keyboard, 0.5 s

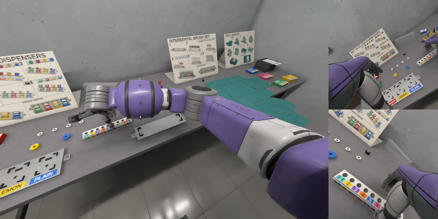R -247 392 321, 0 100 0, -51 0 86, 56, tips 15 11 124, 21 82 125, 4 82 125, -12 83 122. L -439 119 6, 0 100 0, 43 0 -90, 96, tips 15 12 123, 21 -106 124, 4 -106 125, -13 -107 122. Base. Head -25 45. Camera 441, 0 70 71, 100 0 0

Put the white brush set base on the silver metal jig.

R> d1 f27 w2 x1
